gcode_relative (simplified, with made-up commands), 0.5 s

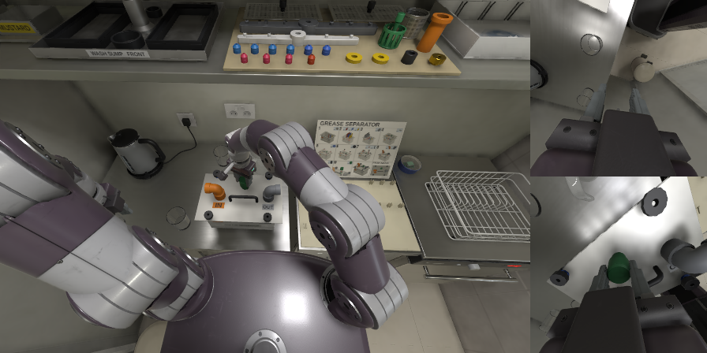R 452 101 212, 0 0 -100, -46 -89 0, 39. L 217 403 361, 1 0 -100, -99 -16 -1, 44. Base. Camera 13 5 904, 55 1 -83, 3 -100 0

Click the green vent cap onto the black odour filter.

T1 G91 G1 X0.2 Y0.3 Z-7.1 A0.0 B0.0 C0.0 S29.0
T2 G91 G1 X-0.2 Y-0.4 Z0.2
